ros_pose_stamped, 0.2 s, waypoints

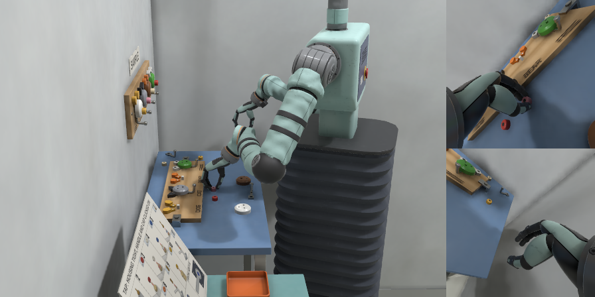R 361 -198 935, 0 0 -100, 100 0 0, 31, tips 12 17 104, 20 61 105, 5 61 105. L 345 185 857, 1 0 -100, -94 -34 -1, 11, tips 13 -28 104, 20 -51 105, 5 -52 105. Base. Camera -243 1709 1639, 32 -87 -37, -94 -34 -1
right_pose: {position: {x: 0.3609, y: -0.1976, z: 0.9352}, orientation: {x: 0.706, y: 0.708, z: 0.001, w: 0.000}}
right_gripper: {position: 0.0310}
right_thumb: {thumb_x: 0.0123, thumb_y: 0.0174, thumb_z: 0.1041}
right_index: {index_x: 0.0198, index_y: 0.0609, index_z: 0.1054}
right_middle: {middle_x: 0.0054, middle_y: 0.0611, middle_z: 0.1052}
left_pose: {position: {x: 0.3447, y: 0.1845, z: 0.8568}, orientation: {x: -0.819, y: 0.573, z: -0.003, w: 0.005}}
left_gripper: {position: 0.0112}
left_thumb: {thumb_x: 0.0128, thumb_y: -0.0279, thumb_z: 0.1042}
left_index: {index_x: 0.0200, index_y: -0.0512, index_z: 0.1053}
left_middle: {middle_x: 0.0052, middle_y: -0.0523, middle_z: 0.1048}
base: {forward: 0.0000, left: 0.0000, turn_left: 0.000}

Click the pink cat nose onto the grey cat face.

right_pose: {position: {x: 0.3613, y: -0.1975, z: 0.9352}, orientation: {x: 0.706, y: 0.708, z: 0.001, w: 0.000}}
right_thumb: {thumb_x: 0.0123, thumb_y: 0.0169, thumb_z: 0.1045}
right_index: {index_x: 0.0198, index_y: 0.0611, index_z: 0.1054}
right_middle: {middle_x: 0.0054, middle_y: 0.0614, middle_z: 0.1052}
left_pose: {position: {x: 0.3445, y: 0.1848, z: 0.8552}, orientation: {x: -0.819, y: 0.573, z: -0.002, w: 0.004}}
left_gripper: {position: 0.0000}
left_thumb: {thumb_x: 0.0118, thumb_y: -0.0289, thumb_z: 0.1042}
left_index: {index_x: 0.0190, index_y: -0.0452, index_z: 0.1033}
left_middle: {middle_x: 0.0052, middle_y: -0.0464, middle_z: 0.1029}
base: {forward: 0.0001, left: -0.0001, turn_left: 0.000}
